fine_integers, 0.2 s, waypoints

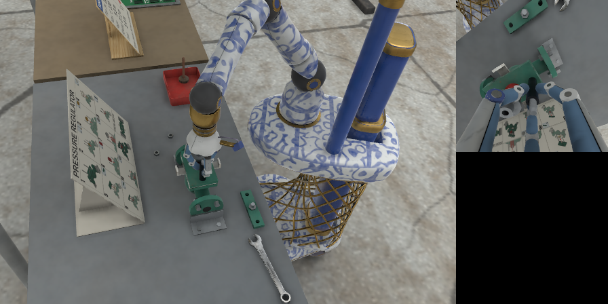R 333 398 178, 0 1 -100, 58 81 1, 15, tips 0 -14 147, 14 8 146, -14 8 147. Base. Camera 221 1095 1063, 4 -65 -76, -99 -14 7
33258,39841,17812,-9607,-29872,-111,1472,0,-1421,14711,1386,788,14645,-1377,801,14710,0,0,0

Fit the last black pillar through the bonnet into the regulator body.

33256,39849,17925,-9604,-29874,-111,0,0,-1321,14611,1186,688,14545,-1127,651,14610,13,4,-3
